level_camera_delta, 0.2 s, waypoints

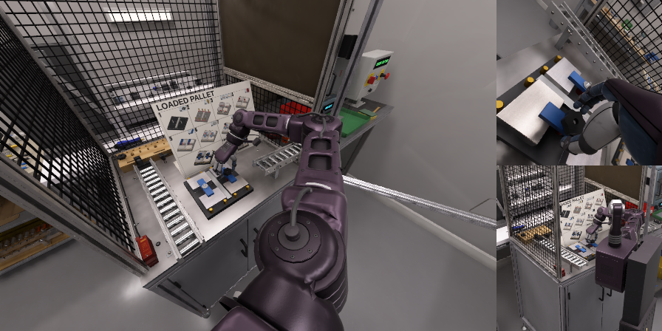R -82 452 452, 0 100 0, -78 0 -63, 43, tips 13 11 105, 20 67 105, 5 67 105, -8 34 55, -18 33 50. Base. Head -60 43. Camera 516, 0 68 73, 100 0 0

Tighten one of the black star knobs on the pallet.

R500500500500500500499t500499500i500501500m500500500r499500500l500500500 B500500500
